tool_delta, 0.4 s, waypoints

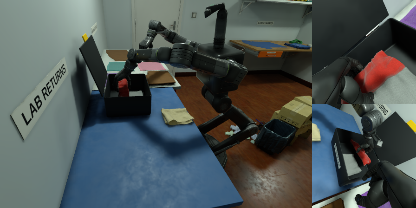R -47 335 1150, 0 100 0, -57 0 -82, 24, tips 15 20 124, 15 74 126, 7 43 74, -10 40 66, -22 39 60. L -180 470 914, 14 99 2, 98 -14 14, 53, tips 16 -15 125, 21 -83 125, 4 -83 125, -13 -81 122, -28 -79 109. Base. Camera 577, 3 53 84, 100 -5 0

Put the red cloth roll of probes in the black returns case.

R500500500500500500501t500500500i500500500m500500500r500500499l500500499 L500499502498498500485t501479496i500513499m500505499r500503500l500500500 B500500500
